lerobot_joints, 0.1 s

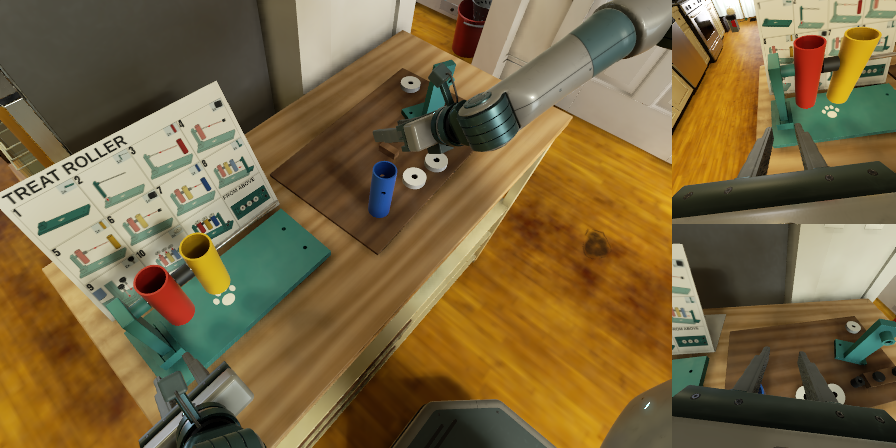R joints 109 47 -117 124 -137 76 106, 684 -273 1044, 73 -16 -66, -27 -96 -6, 52. L joints 27 39 -16 133 -151 97 36, 627 313 988, 74 -1 -67, -1 -100 0, 40. Torso joints 716. Base. Camera 358 244 1623, 37 -40 -84, -73 -68 0
{"right_j1.pos": 108.9, "right_j2.pos": 46.7, "right_j3.pos": -117.1, "right_j4.pos": 124.5, "right_j5.pos": -137.1, "right_j6.pos": 75.7, "right_j7.pos": 106.2, "right_grip.pos": 41, "left_j1.pos": 27.5, "left_j2.pos": 39.4, "left_j3.pos": -16.4, "left_j4.pos": 132.8, "left_j5.pos": -151.2, "left_j6.pos": 96.7, "left_j7.pos": 36.2, "left_grip.pos": 31, "t1.pos": 716.1, "forward.pos": 0.0, "left.pos": 0.0, "turn_left.pos": 0.0}

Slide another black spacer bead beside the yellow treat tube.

{"right_j1.pos": 107.4, "right_j2.pos": 46.6, "right_j3.pos": -118.2, "right_j4.pos": 122.8, "right_j5.pos": -135.8, "right_j6.pos": 82.9, "right_j7.pos": 113.3, "right_grip.pos": 41, "left_j1.pos": 27.6, "left_j2.pos": 39.4, "left_j3.pos": -16.4, "left_j4.pos": 132.9, "left_j5.pos": -151.2, "left_j6.pos": 96.8, "left_j7.pos": 36.2, "left_grip.pos": 31, "t1.pos": 715.1, "forward.pos": 0.0, "left.pos": 0.0, "turn_left.pos": 0.0}
